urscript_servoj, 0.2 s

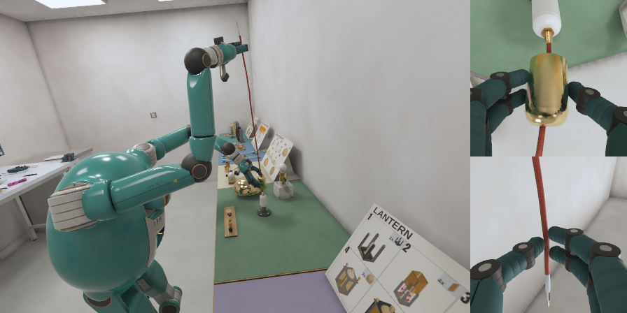R joints 107 3 17 85 -144 72 92, 519 75 781, 57 79 24, -82 57 6, 2, tips 0 -12 146, 12 7 148, -12 7 147. L joints 88 79 -83 110 -115 39 124, 587 238 187, 64 -26 -73, 48 87 11, 37, tips 0 27 145, 12 -27 147, -12 -27 147. Torso joints 474. Base. Camera 453 -738 643, 1 95 -30, 99 -5 -10
servoj([1.8719, 0.0516, 0.2900, 1.4776, -2.5134, 1.2610, 1.6112]) # right
rq_move(250) # right
set_thumb([0.000, -0.012, 0.146]) # right
set_index([0.012, 0.007, 0.148]) # right
set_middle([-0.012, 0.007, 0.147]) # right
servoj([1.5442, 1.3846, -1.4541, 1.9150, -2.0012, 0.6838, 2.1675]) # left
rq_move(180) # left
set_thumb([0.000, 0.027, 0.145]) # left
set_index([0.012, -0.027, 0.147]) # left
set_middle([-0.012, -0.027, 0.147]) # left
set_torso([0.474])
set_base([0.000, 0.000, 0.0000])

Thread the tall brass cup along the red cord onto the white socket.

servoj([1.8726, 0.0531, 0.2908, 1.4794, -2.5129, 1.2614, 1.6118]) # right
rq_move(255) # right
set_thumb([0.000, -0.003, 0.143]) # right
set_index([0.012, 0.000, 0.145]) # right
set_middle([-0.012, 0.001, 0.145]) # right
servoj([1.4954, 1.3732, -1.4900, 1.8704, -1.9974, 0.5779, 2.1611]) # left
rq_move(210) # left
set_thumb([0.000, 0.020, 0.144]) # left
set_index([0.012, -0.021, 0.145]) # left
set_middle([-0.012, -0.022, 0.145]) # left
